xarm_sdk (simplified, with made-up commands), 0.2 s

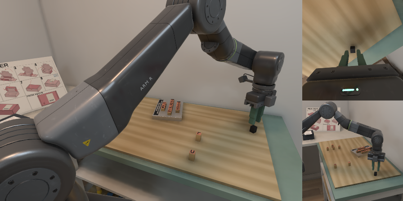R 561 -501 67, 0 0 -100, 64 -77 0, 25. Camera -87 -232 423, 89 20 -41, 20 -98 -4
arm.set_servo_cartesian([560.8, -500.6, 66.7, -179.9, -0.1, 40.0])
arm.set_gripper_position(191)

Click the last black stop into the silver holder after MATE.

arm.set_servo_cartesian([561.5, -500.5, 55.7, -179.8, -0.1, 39.5])
